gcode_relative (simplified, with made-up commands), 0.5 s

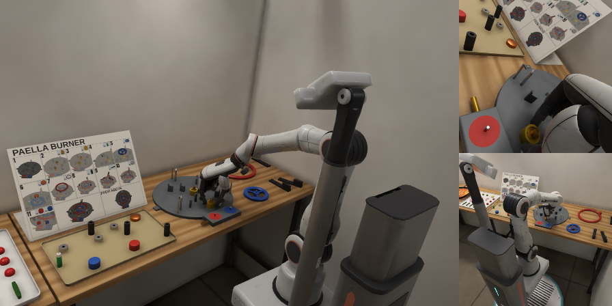R 495 82 36, 1 0 -100, 71 70 1, 19, tips 22 38 177, 22 92 179, 9 64 89, -15 61 79, -31 60 72. Base. Camera -480 796 760, 72 -57 -39, -58 -81 12

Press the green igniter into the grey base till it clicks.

G91 G1 X-0.1 Y-0.3 Z0.5 A0.0 B0.0 C0.0 S27.1
M100 (thumb) -0.2 -5.1 0.0
M100 (index) -0.1 7.6 -1.1
M100 (middle) -1.0 -0.1 12.6
M100 (ring) 0.5 -4.2 12.9
M100 (little) 0.0 -2.7 8.6
